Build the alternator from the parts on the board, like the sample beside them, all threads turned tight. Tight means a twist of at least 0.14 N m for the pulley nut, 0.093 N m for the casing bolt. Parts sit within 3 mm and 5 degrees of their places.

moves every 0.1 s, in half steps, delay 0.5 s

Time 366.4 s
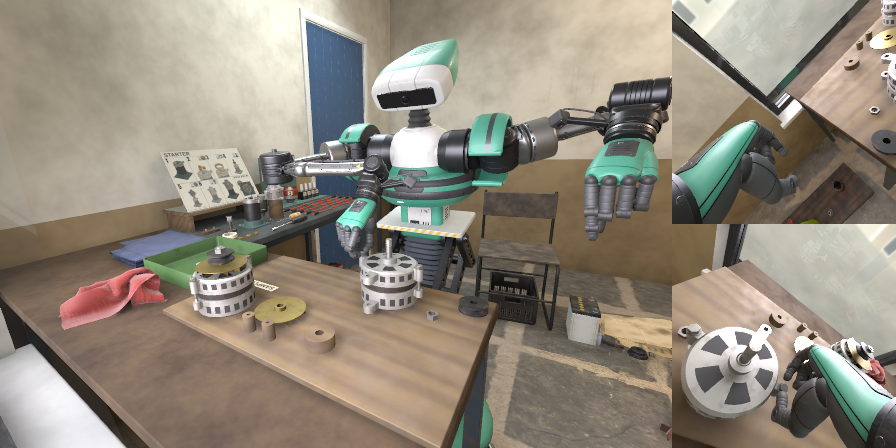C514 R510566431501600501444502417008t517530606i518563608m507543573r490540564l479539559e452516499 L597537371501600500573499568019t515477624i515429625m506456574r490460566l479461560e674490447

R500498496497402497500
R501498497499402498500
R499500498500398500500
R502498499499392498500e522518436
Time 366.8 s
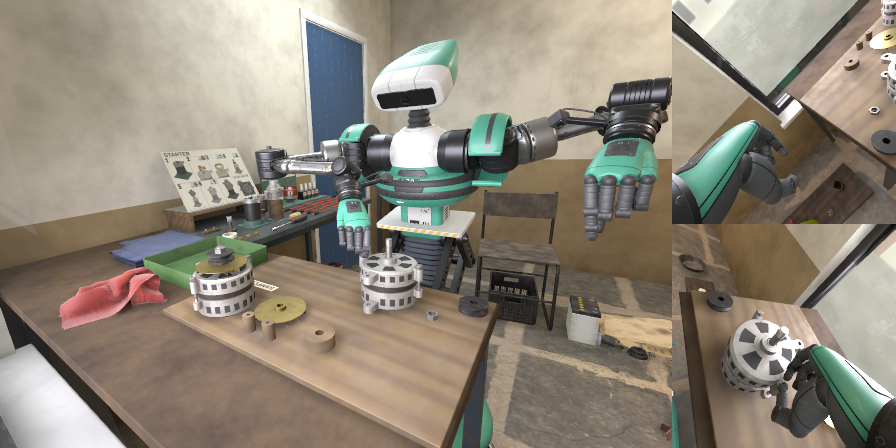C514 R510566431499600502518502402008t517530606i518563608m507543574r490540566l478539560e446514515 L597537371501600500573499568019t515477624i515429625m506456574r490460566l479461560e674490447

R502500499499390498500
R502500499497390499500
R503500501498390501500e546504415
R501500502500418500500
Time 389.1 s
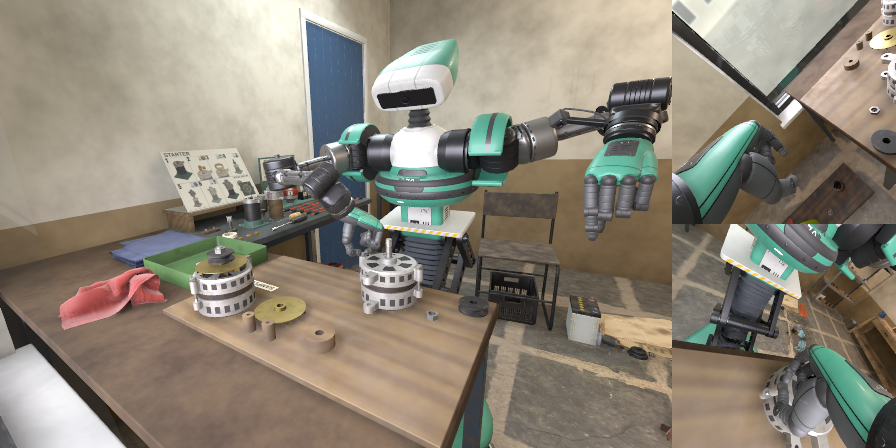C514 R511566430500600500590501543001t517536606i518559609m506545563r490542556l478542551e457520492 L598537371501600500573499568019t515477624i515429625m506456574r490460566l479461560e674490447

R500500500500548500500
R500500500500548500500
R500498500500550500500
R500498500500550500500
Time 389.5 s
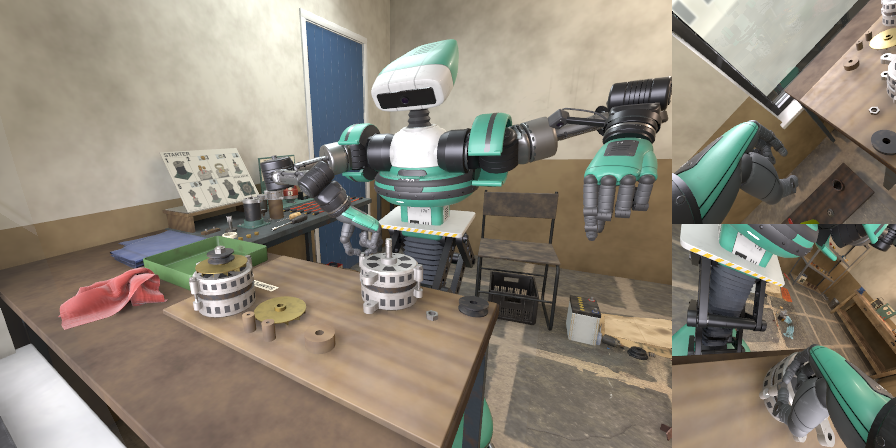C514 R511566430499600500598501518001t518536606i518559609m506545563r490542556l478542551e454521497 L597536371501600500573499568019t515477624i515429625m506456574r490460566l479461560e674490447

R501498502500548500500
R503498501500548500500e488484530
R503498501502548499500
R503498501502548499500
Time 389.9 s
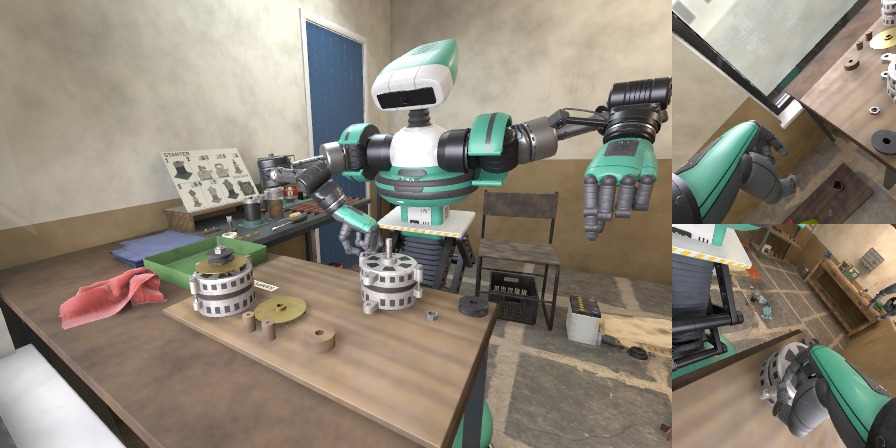C514 R510566430499600500599501483001t518535606i518557609m506545563r490542556l478542551e450520504 L597537371501600500573499568019t515477624i515429625m506456574r490460566l479461560e674490447

R503498501500548500500
R505498502500548500500
R505498502500548500500
R505498502500548500500
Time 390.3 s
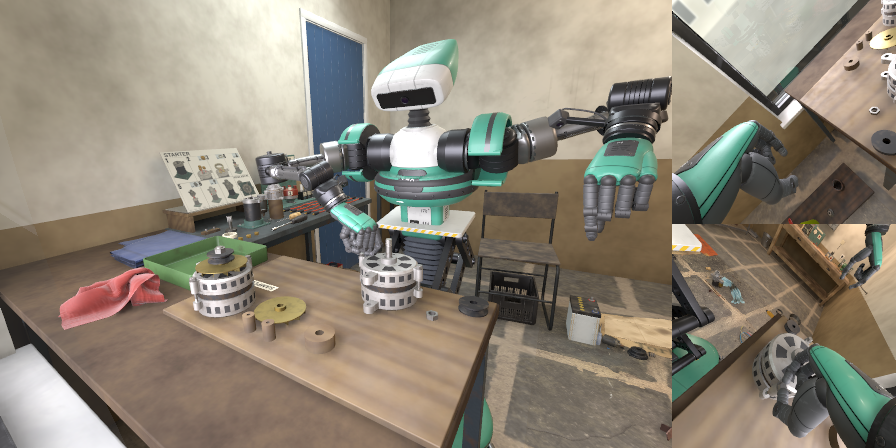C514 R510566430499600500587501450001t518535606i518557609m506545563r490542556l478542551e447518511 L597536371501600500573499568019t515477624i515429625m506456574r490460566l479461560e674490447

R505498502500548500500e500488500
R507498502502548499500
R507500502502550499500
R507500502501550502500
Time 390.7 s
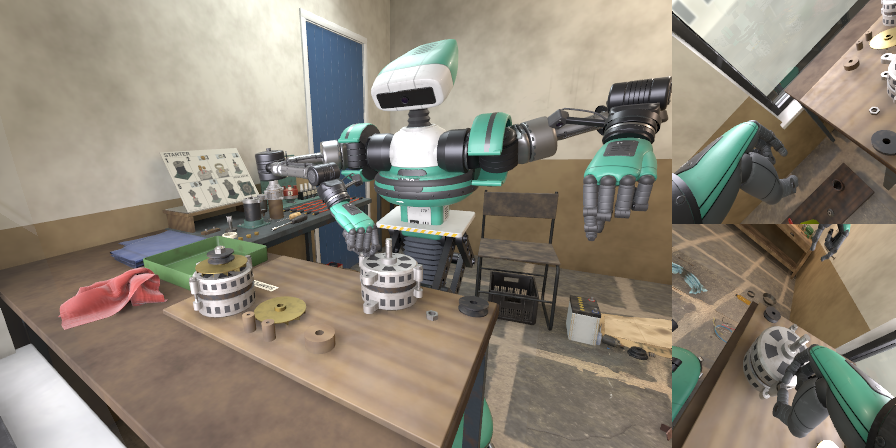C514 R510566430499600501565501424001t518535606i518557609m506545563r490542556l478542551e446516516 L597537371501600500573499568019t515477624i515429625m506456574r490460566l479461560e674490447

R507500502501548502500
R507500502503548501500
R507500502503548501500
R507500502501548502500e513500461
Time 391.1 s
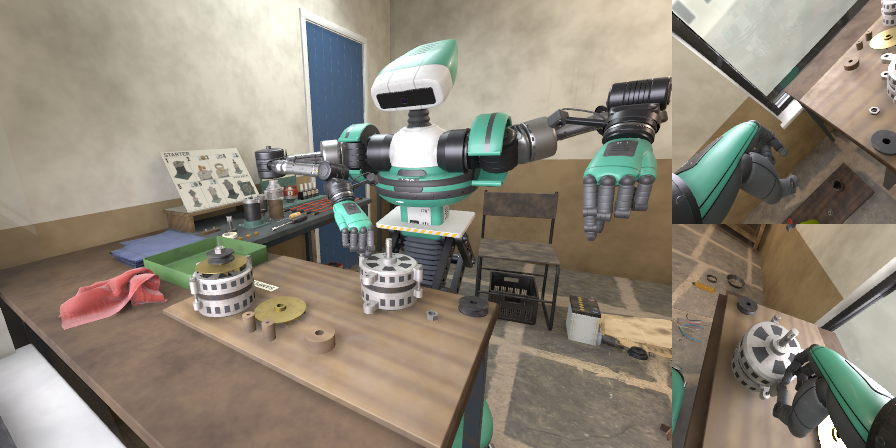C514 R509566430500600501535501406001t518535606i518557609m506545563r490542556l478542551e445514517 L597537371501600500573499568019t515477624i515429625m506456574r490460566l479461560e674490447

R507500502501548502500
R508500499503550501500
R508500499502548499500
R502500499500498500500
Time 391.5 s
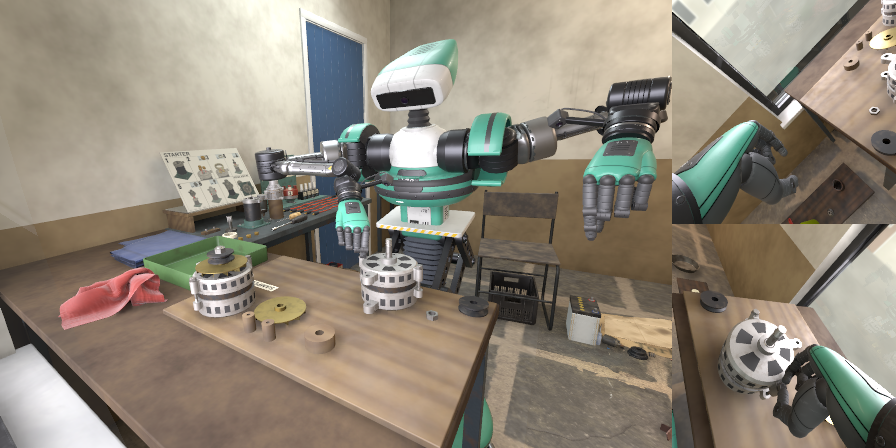C514 R509566430500600501501501400001t518535606i518557609m506545563r490542556l478542551e446515514 L597536371501600500573499568019t515477624i515429625m506456574r490460566l479461560e674490447

hold
hold
hold
hold
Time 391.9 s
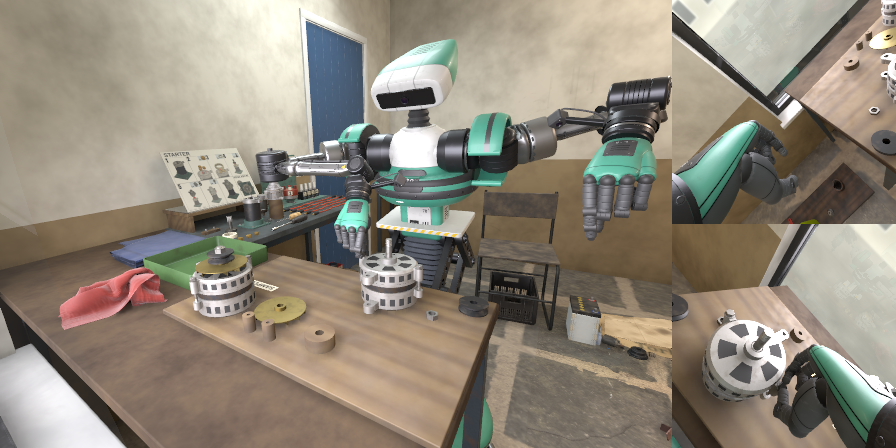C514 R509566431501600501466501406001t517535606i518557609m506545563r490542556l478542551e448516507 L597536371501600500573499568019t515477624i515429625m506456574r490460566l479461560e674490447

R504498499501512502500
R502500499501524502500
R502500499501532502500e513498467
R502500499503534501500
R502500499503534501500
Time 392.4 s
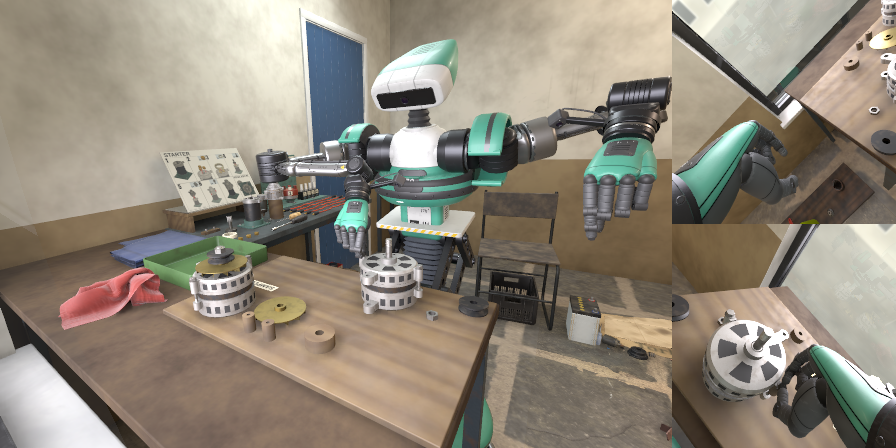C514 R509566431501600500471500404001t518535606i518557609m506545563r490542556l478542551e448516508 L597536371501600500573499568019t515477624i515429625m506456574r490460566l479461560e674490447

R502500499500532500500
R502500499500532500500
R502500499503532501500
R501500497503526501500
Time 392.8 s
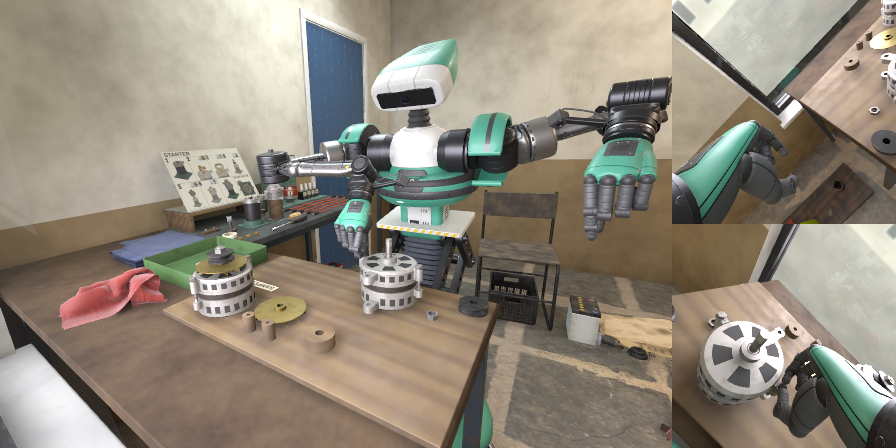C514 R509566431501600500459500409001t517535606i518557609m506545563r490542556l478542551e449516504 L597537371501600500573499568019t515477624i515429625m506456574r490460566l479461560e674490447

R501500497501518502500
R501500497501512502500
R501500497503510501500
R501500497502512499500
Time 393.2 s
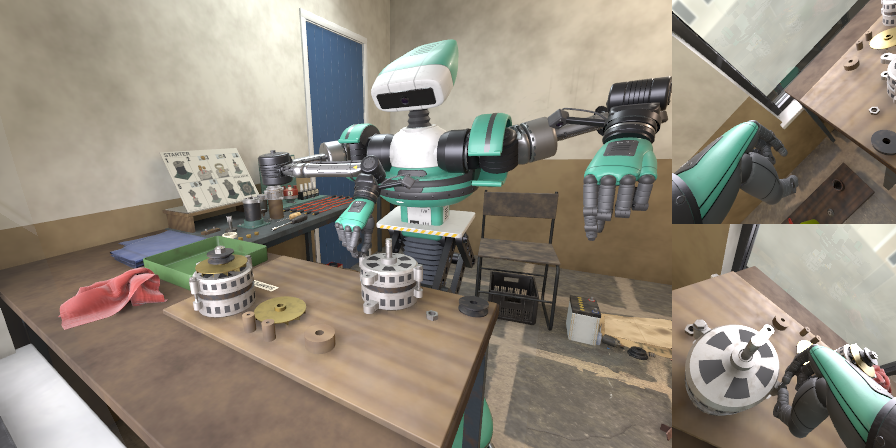C514 R509566431501600499439500421001t517535606i518557609m506545563r490542556l478542551e452517498 L597536371501600500573499568019t515477624i515429625m506456574r490460566l479461560e674490447

R501500497500512500500
hold
hold
hold
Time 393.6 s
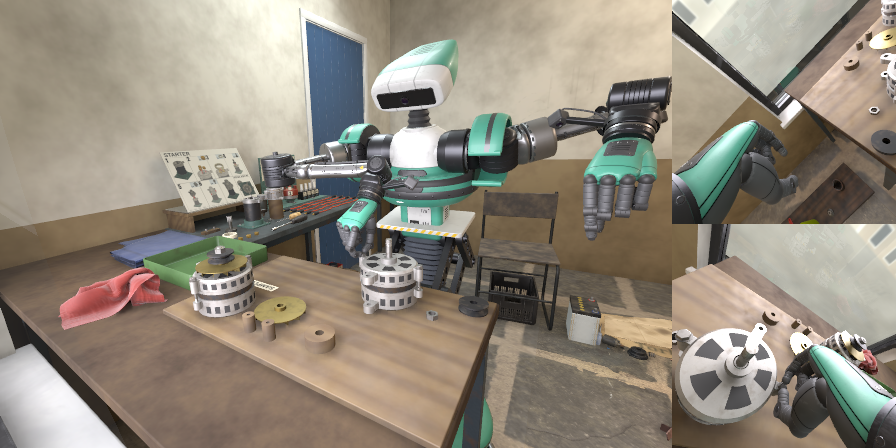C514 R510566431501600500429500430001t517535606i518557609m506545563r490542556l478542551e455518495 L597536371501600500573499568019t515477624i515429625m506456574r490460566l479461560e674490447

hold
hold
hold
hold
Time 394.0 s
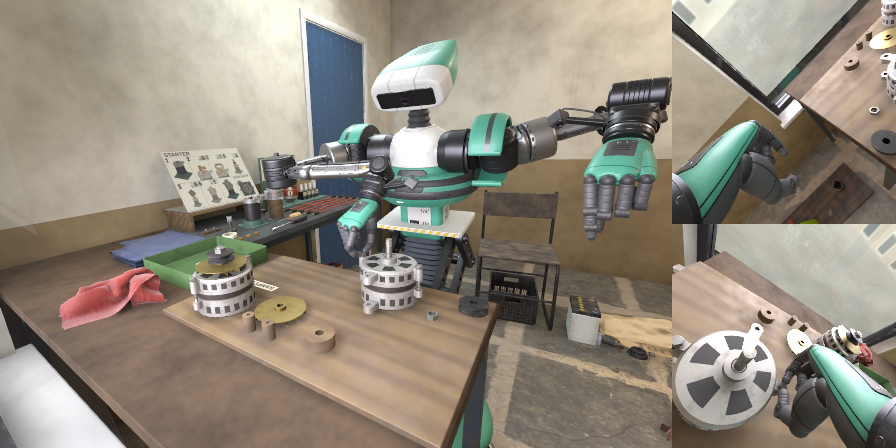C514 R510566431501600499424500435001t517535606i518557609m506545563r490542556l478542551e456519493 L597536371501600500573499568019t515477624i515429625m506456574r490460566l479461560e674490447

hold
hold
R501500497503516501500e510482481
R501500497503530501500e518472469
R501500497503538501500e523470465
R502500499503536501500e523474470
R500500500500490500500e493506509
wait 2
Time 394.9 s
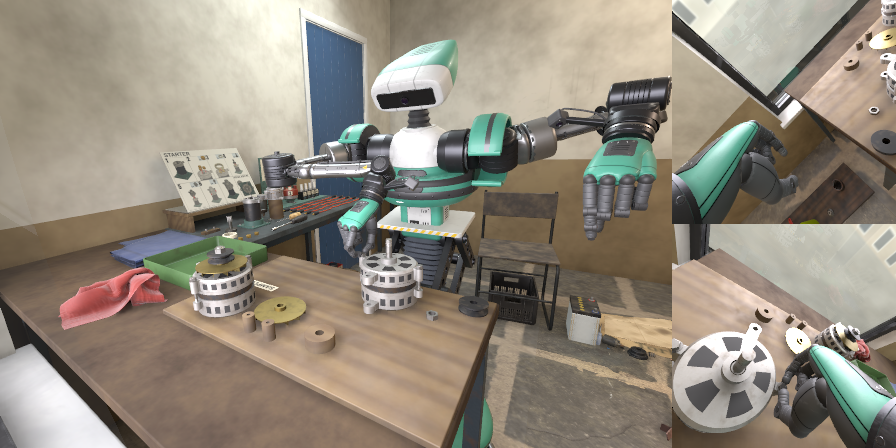C514 R510566431501600500420501440001t516535606i518557609m506545563r490542556l478542551e456518492 L597536371501600500573499568019t515477624i515429625m506456574r490460566l479461560e674490447

hold
hold
R502500499501514502500e509490486
R502500499500526500500e517478476
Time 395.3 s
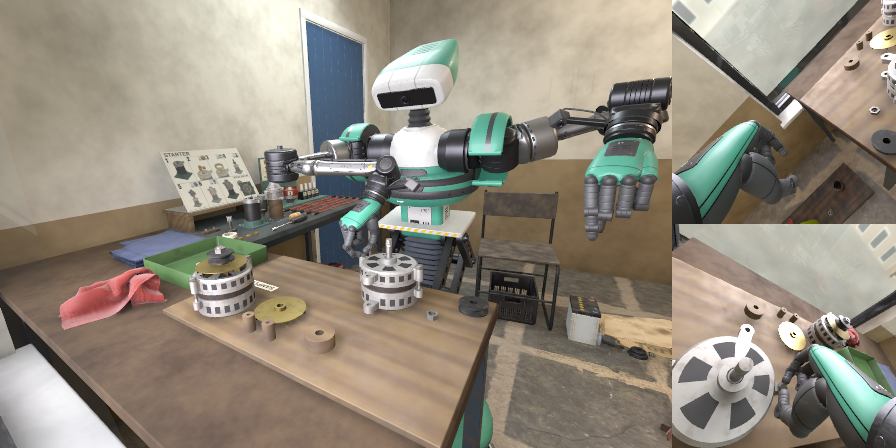C514 R510566431501600499416501445001t517535606i518557609m506545563r490542556l478542551e458514489 L597537371501600500573499568019t515477624i515429625m506456574r490460566l479461560e674490447

R502500499502534499500e521472472
R502500499503534501500e521474472
R500500500503534501500t506520488r500501500e522474474
R500502500500534500500e521474477
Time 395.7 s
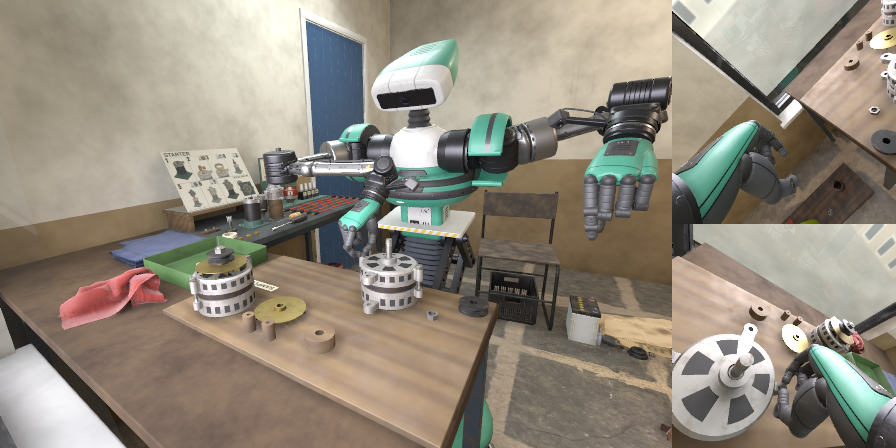C514 R510566431501600499417501444001t517535606i518557609m506545563r490542556l478542551e457516490 L597536371501600500573499568019t515477624i515429625m506456574r490460566l479461560e674490447

R500502500500534500500e522472479
R500502500503532501500e522474479
R500502500503526501500
R501502497502518499500e513488489
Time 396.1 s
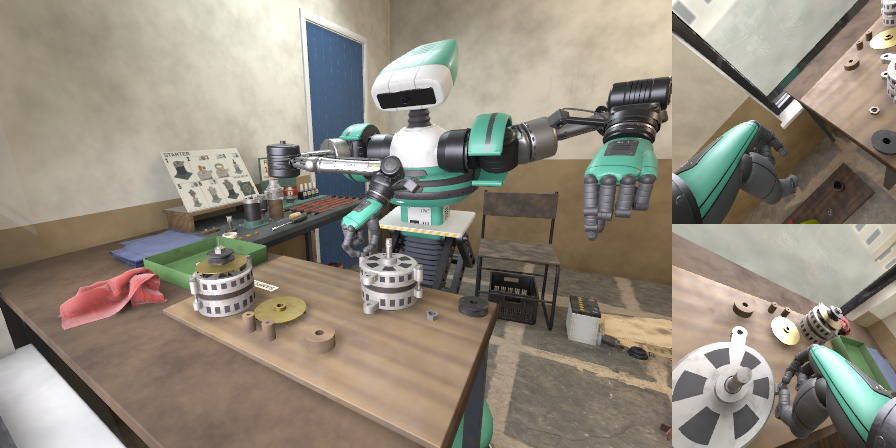C514 R510566431501600499407500464001t515535606i518558609m506545563r490542556l478542551e461511486 L597537371501600500573499568019t515477624i515429625m506456574r490460566l479461560e674490447

R501502497502514499500
R501502497500512500500e512490491
R501502497501512502500
R501502497501510502500e507488495
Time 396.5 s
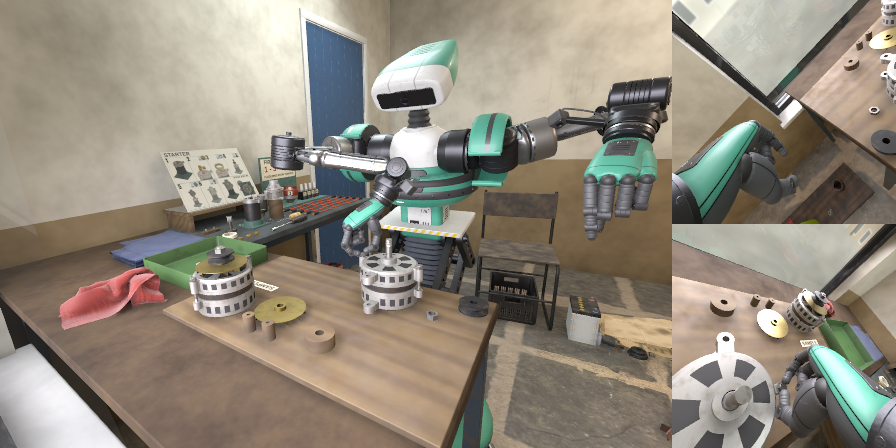C514 R510566431501600499401500485001t514534606i518557609m506545563r490543556l478542551e465505481 L597537371501600500573499568019t515477624i515429625m506456574r490460566l479461560e674490447

Rt509520487
R499502498502504499500
hold
R500502496
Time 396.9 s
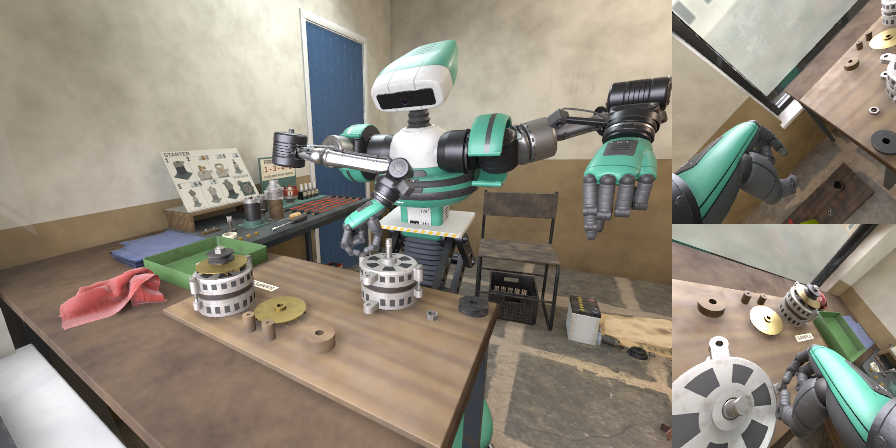C514 R510566432501600499400501494001t514534606i518557609m506545563r490543556l478542551e466503480 L597536371501600500573499568019t515477624i515429625m506456574r490460566l479461560e674490447

R500502496500500500500
hold
Ri505482487
hold
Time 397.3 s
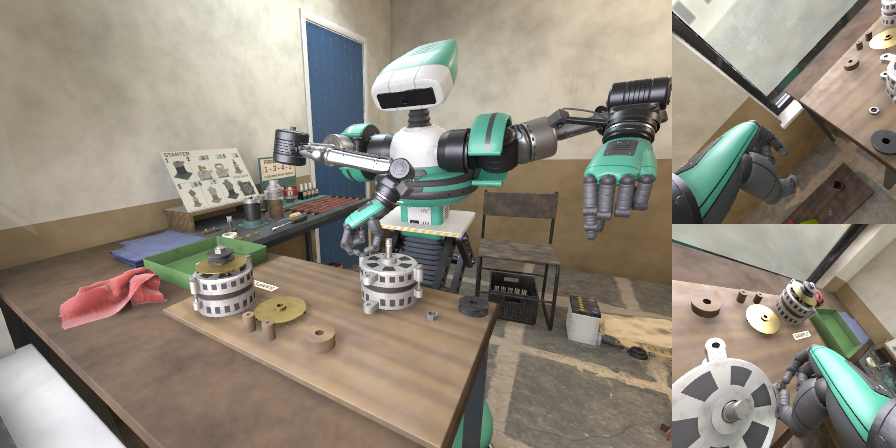C514 R510566432501600499400501498001t515534607i518557608m506545563r490543556l478542551e467502479 L597536371501600500573499568019t515477624i515429625m506456574r490460566l479461560e674490447

R499500498
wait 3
Rt507518490i504484490
Rt503508496i501493496
Rt500499500i500501500
hold
Rt500498500i500502500
Rt500497500i499503500
R500500500t500495500i499505500m500500501
Rt501497500i499505500m500499505r500500503l500499501
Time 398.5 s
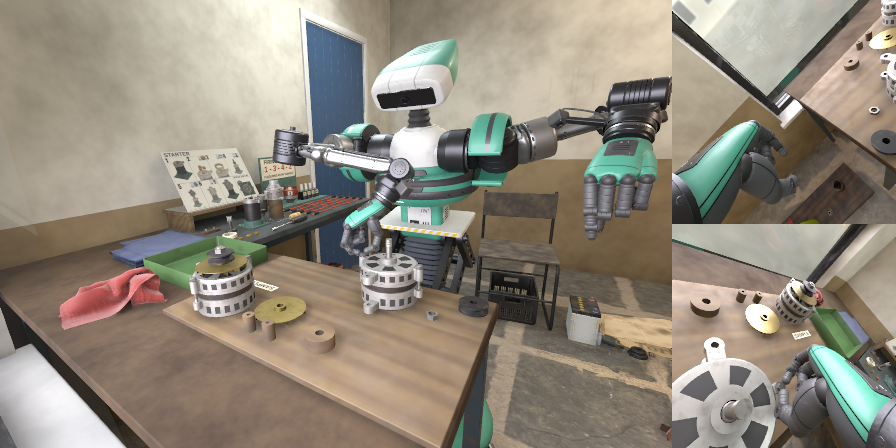C514 R510566432501600499400501498001t516534607i518557608m506545563r490543556l478542551e467502479 L597536371501600500573499568019t515477624i515429625m506456574r490460566l479461560e674490447

Rt502500500m500499506r500498506l501498505
Rm500500506r500499504l500498504
Rm500500506r500498505l501499506
Rm500500505
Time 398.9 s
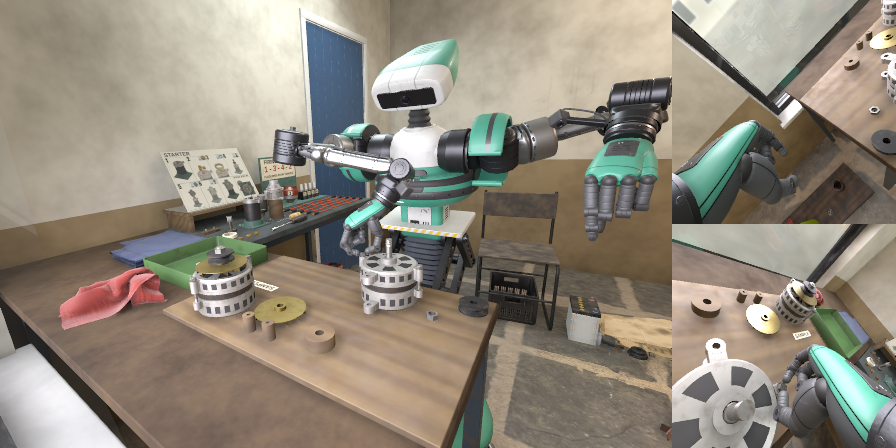C514 R510566431501600499400501498006t516531606i518560608m506545563r490543556l478542551e467502479 L598537371501600500573499568019t515477624i515429625m506456574r490460566l479461560e674490447

Rr500498503l501499504
Ri500499499r500500502l500500502
Rm500500501r500500502l500500501
hold
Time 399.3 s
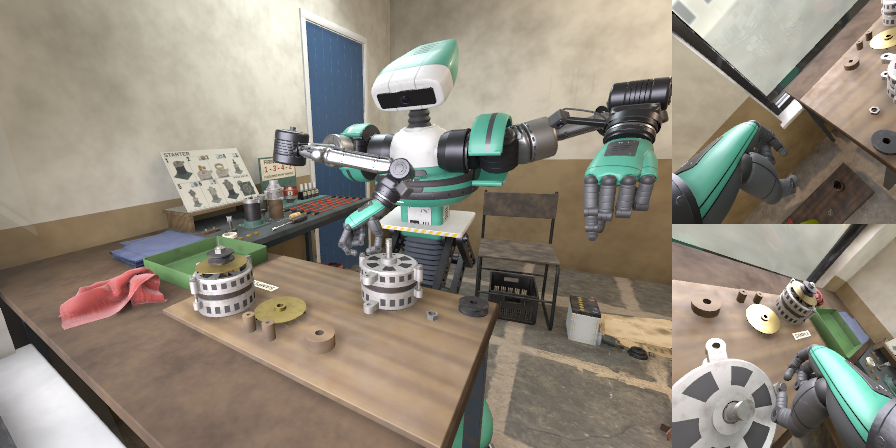C514 R510566432501600499400501498009t517530606i517564608m506544570r490542561l478540555e467502479 L597537371501600500573499568019t515477624i515429625m506456574r490460566l479461560e674490447

R500498500
R499496498e506486498
R499492498e504476500
R501490497e506472500
R502484499500494500500e505472502
R500482500500486500500e501468508
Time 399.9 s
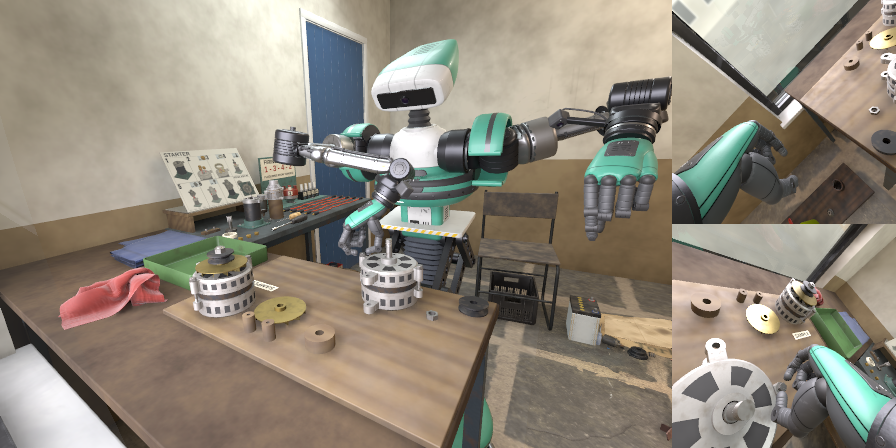C514 R510566432501600499400501498008t518530606i518564608m506543574r490540566l479539560e467502479 L597537371501600500573499568019t515477624i515429625m506456574r490460566l479461560e674490447

R500480500500474500500e500454515
R501482502500466500500e500442522 Le500500500
R502482499500460500500e497448525
R502480499500460500500
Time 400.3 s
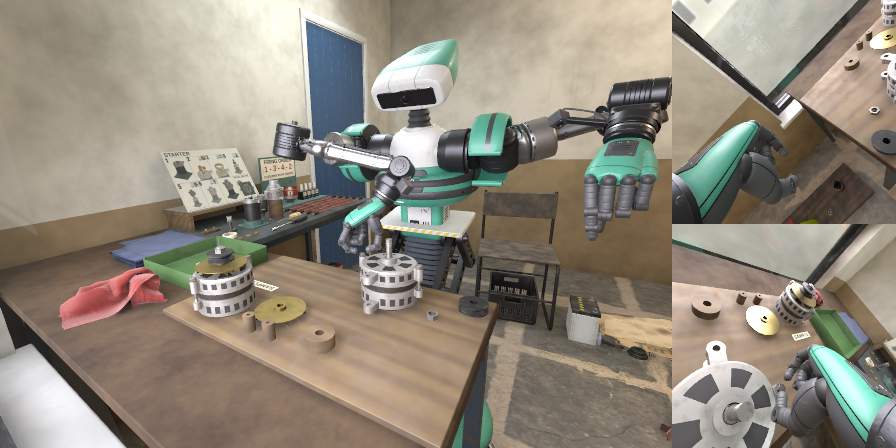C514 R510564431501600499400501498008t518530606i518564608m506543574r490540566l479539560e468498479 L597537371501600500573499568019t515477624i515429625m506456574r490460566l479461560e674490447

R503480497500460500500
R505480496500460500500
R507480495500458500500
R509482494499460498500
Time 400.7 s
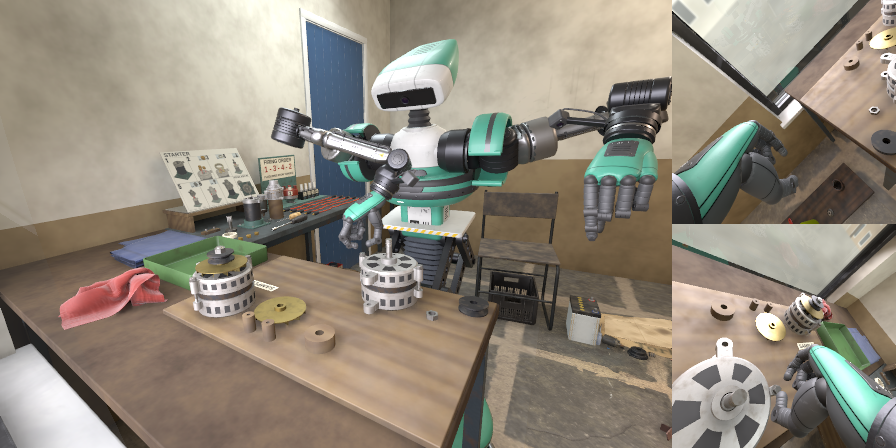C514 R510560431501600499402500479008t518530606i518564608m506543574r490540566l479539560e468489482 L597537371501600500573499568019t515477624i515429625m506456574r490460566l479461560e674490447

R509484494499460498500e476506527
R510484494500460500500
R510486492498460501500
R511486489497460499500
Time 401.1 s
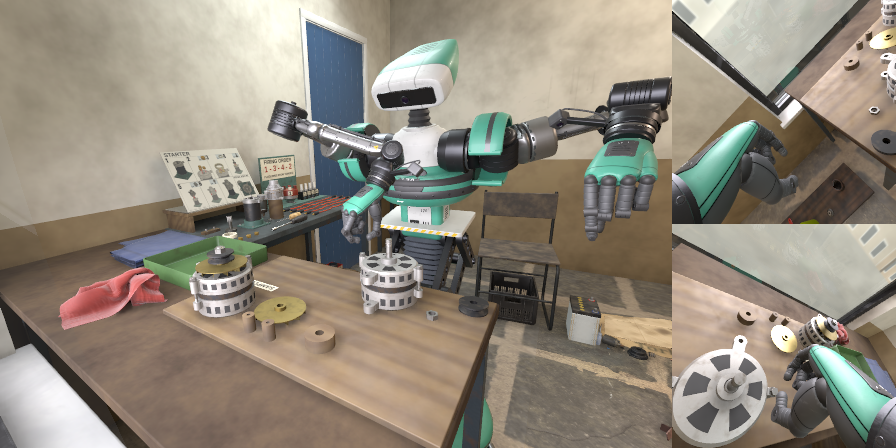C514 R511556430500600500412500452008t518530606i518564608m506543574r490540566l479539560e466484487 L597537371501600500573499568019t515477624i515429625m506456574r490460566l479461560e674490447

R512488491499460498500
R513490490500460500500
R513492490500460500500e489502517
R515494490499460498500e488504518
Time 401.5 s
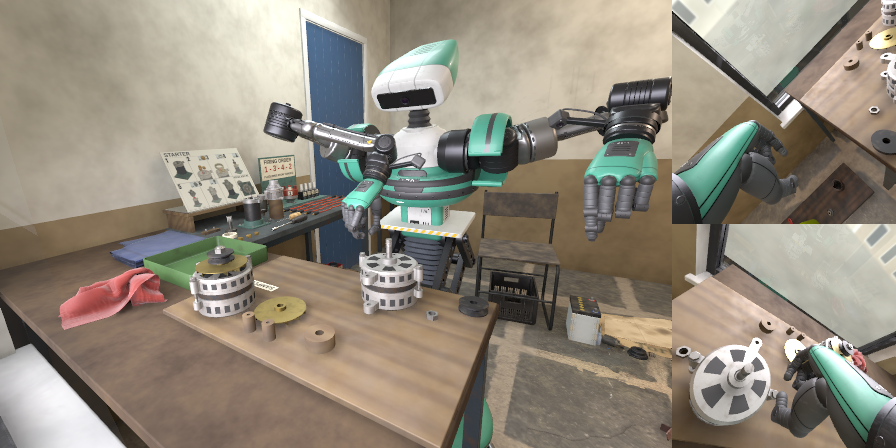C514 R513553429500600500430501429008t518530606i518564608m506543574r490540566l479539560e461484492 L597537371501600500573499568019t515477624i515429625m506456574r490460566l479461560e674490447

R515494488499460498500e488504518
R515494488497460499500
R513496489500460500500
R515494488500460500500
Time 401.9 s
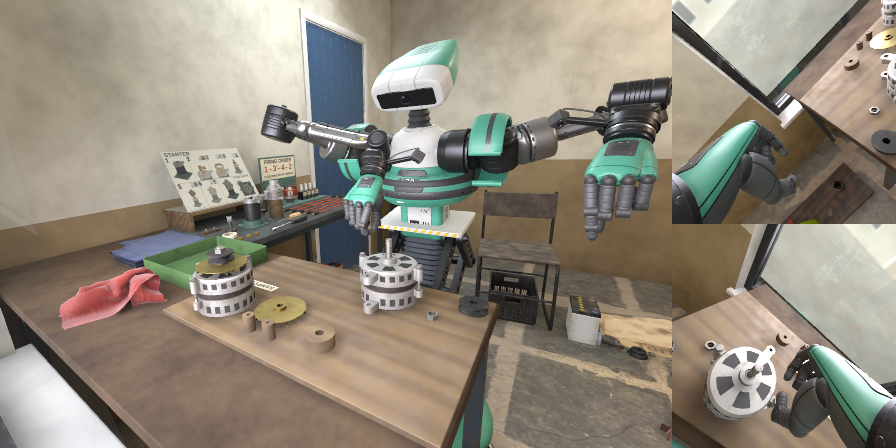C514 R516551427500600500453500412008t518530606i518564608m506543574r490540566l479539560e458485497 L597536371501600500573499568019t515477624i515429625m506456574r490460566l479461560e674490447

R515498490499460498500
R515498490497460499500
R515498488497460499500
R515500488499460498500e498506501
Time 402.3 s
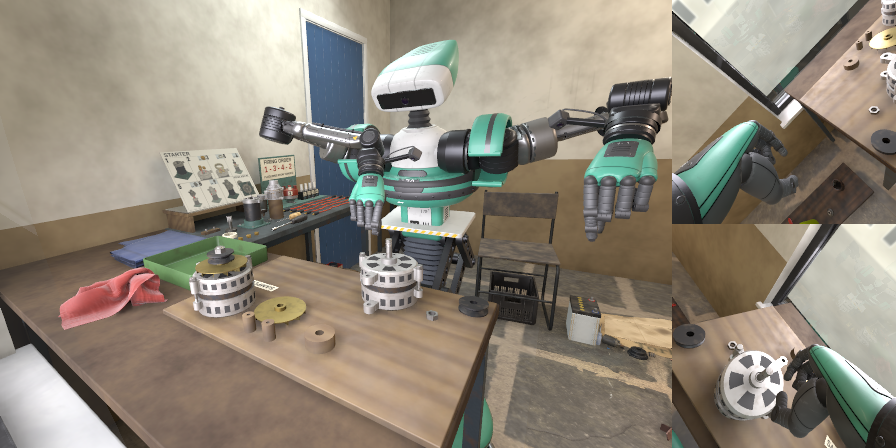C514 R519550424500600500481500402008t518530606i518564608m506543574r490540566l479539560e456486500 L597537371501600500573499568019t515477624i515429625m506456574r490460566l479461560e674490447

R515500488500460500500e499508496
R515500488500460500500e498512494
R516502487500460500500e500516489
R514500486497460499500
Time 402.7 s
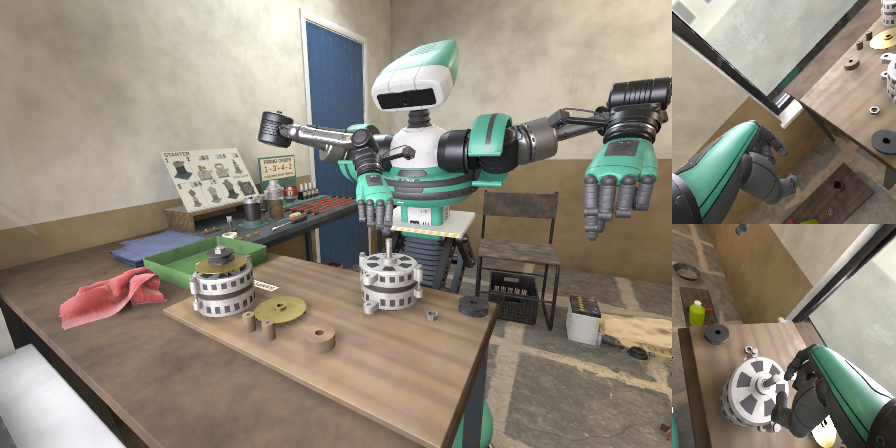C514 R522550422500600500509500400008t518530606i518564608m506543574r490540566l479539560e454489501 L597537371501600500573499568019t515477624i515429625m506456574r490460566l479461560e674490447

R515498488497458499500
R515502488500458500500
R515502488500460500500
R515502488500460500500
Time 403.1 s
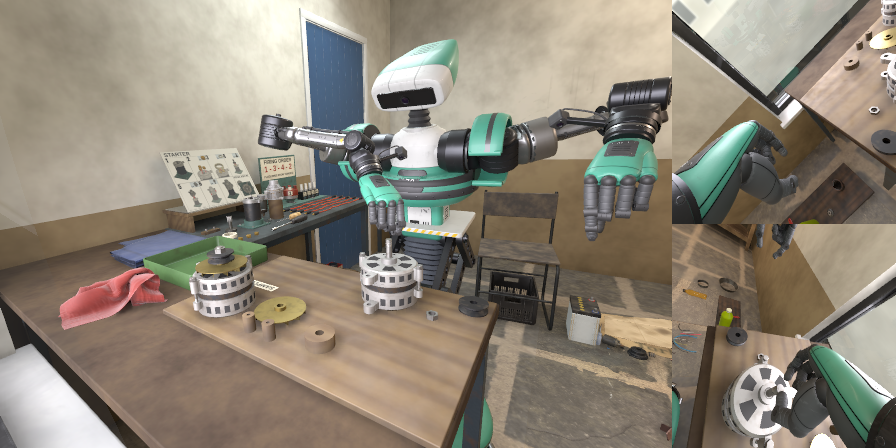C514 R525550419500600501537501407008t518530606i518564608m506543574r490540566l479539560e454491500 L597537371501600500573499568019t515477624i515429625m506456574r490460566l479461560e674490447

R515502488497460499500
R515504488498460501500
R513504489498460501500
R515504488500460500500e520522469
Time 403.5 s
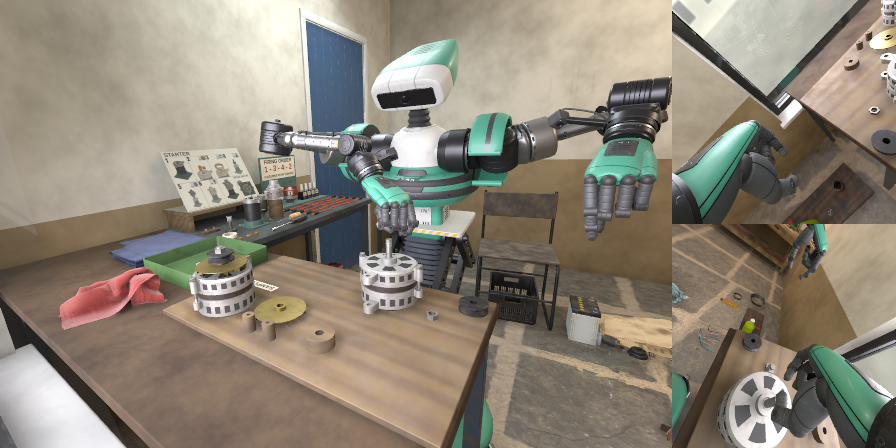C514 R528550417500600501563501422008t518530606i518564608m506543574r490540566l479539560e454495497 L597537371501600500573499568019t515477624i515429625m506456574r490460566l479461560e674490447

R515506488500460500500e524518467
R513506489500460500500
R513506489500460500500
R513508489498460501500
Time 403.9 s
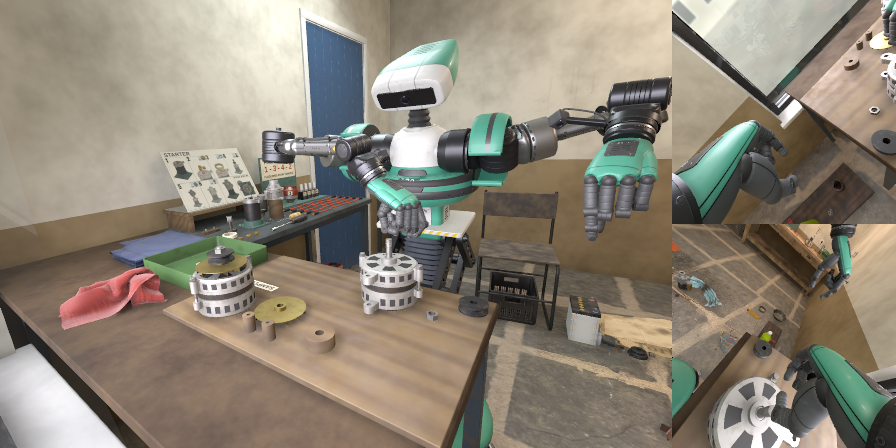C514 R531551414500600500582500443008t518530606i518564608m506543574r490540566l479539560e456501492 L597537371501600500573499568019t515477624i515429625m506456574r490460566l479461560e674490447

R513510489498458501500
R512510491500458500500
R512512491500460500500
R510514492500460500500e538508470
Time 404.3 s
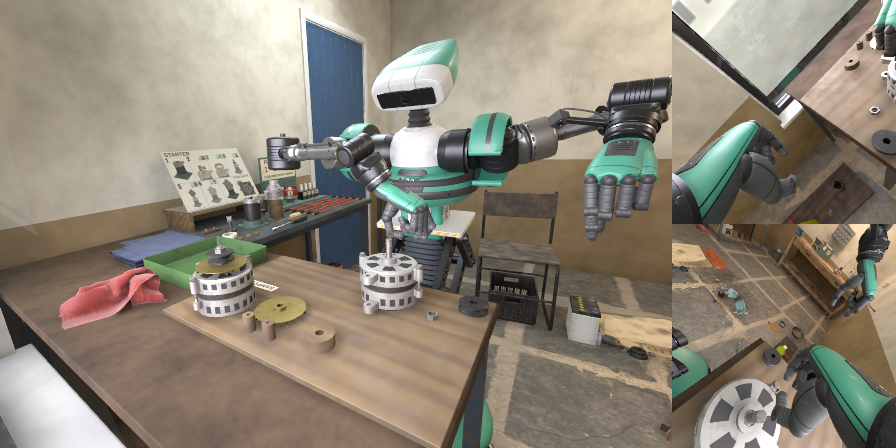C514 R534552412500600501595500469008t518530606i518564608m506543574r490540566l479539560e461506485 L597536371501600500573499568019t515477624i515429625m506456574r490460566l479461560e674490447

R508516493500460500500
R508516493498460501500
R506516493498460501500
R505514496500460500500
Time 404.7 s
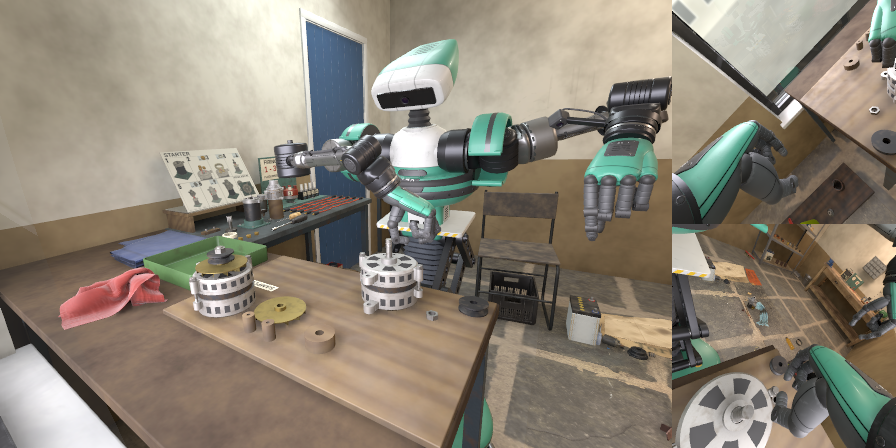C514 R536554410500600501600500498008t518530606i518564608m506543574r490540566l479539560e468511478 L597537371501600500573499568019t515477624i515429625m506456574r490460566l479461560e674490447

R502514499500460500500e542494475
R502512499500460500500e541490480
R499508498498464501500
R500506500500470500500
